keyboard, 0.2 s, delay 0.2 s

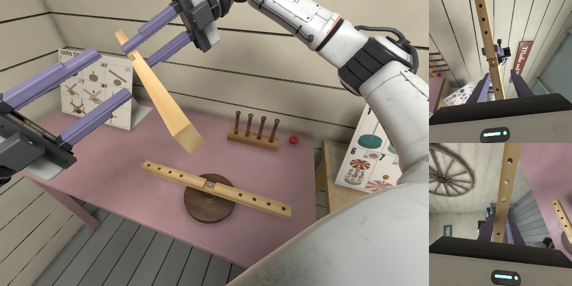R -151 133 368, -79 42 -44, 39 91 16, 32. L -162 126 265, 70 -29 65, -26 -95 -14, 59. Base. Head -30 45. Camera 1373, 0 71 71, 100 0 0

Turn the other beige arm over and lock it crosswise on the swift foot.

R> d12 f28 s2 e2 l7 x32 L> a15 r2 s9 k5 j6 z21
